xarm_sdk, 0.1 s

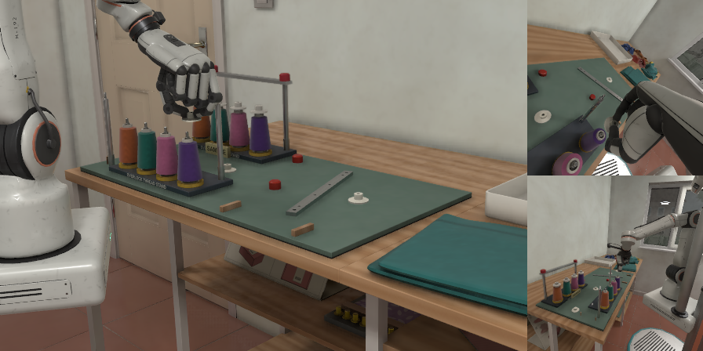R 363 284 171, 2 0 -100, 82 -57 2, 3, tips 24 47 154, 26 79 156, 9 65 89, -15 61 79, -31 59 72. Base. Camera 281 -1173 466, 15 95 -28, 99 -17 -3
arm.set_servo_cartesian([363.1, 284.3, 171.1, 179.0, -0.3, 55.4])
arm.set_gripper_position(20)
arm.move_thumb(24.4, 47.5, 154.2)
arm.move_index(26.1, 79.3, 156.0)
arm.move_middle(9.3, 64.5, 88.8)
arm.move_ring(-14.7, 61.0, 79.4)
arm.move_little(-31.2, 59.2, 71.9)
base.move(0.0, 0.0, 0.0)

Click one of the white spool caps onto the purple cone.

arm.set_servo_cartesian([352.2, 294.2, 158.5, 179.8, 0.2, 55.7])
arm.set_gripper_position(0)
arm.move_thumb(25.9, 57.4, 150.7)
arm.move_index(28.0, 69.4, 151.0)
arm.move_middle(9.3, 64.6, 88.8)
arm.move_ring(-15.1, 61.5, 79.0)
arm.move_little(-30.5, 59.1, 71.9)
